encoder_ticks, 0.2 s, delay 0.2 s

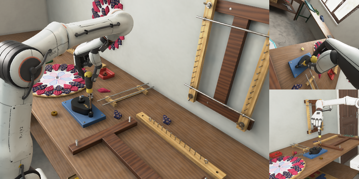R joints -16 8 84 2 113 -145, 474 266 1036, 8 9 -99, -52 85 3, 12, tips 27 42 176, 26 88 178, 9 64 89, -14 61 79, -31 59 73. Torso joints 335. Base. Camera 7 -564 1524, 57 65 -50, 77 -64 5
1862,2140,3004,2067,3338,403,12,27,42,176,26,88,178,9,64,89,-14,61,79,-31,59,73,335,0,0,2048

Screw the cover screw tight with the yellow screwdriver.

1863,2143,3004,2065,3342,403,0,31,78,163,28,53,164,9,63,90,-15,61,79,-30,59,73,335,0,0,2048
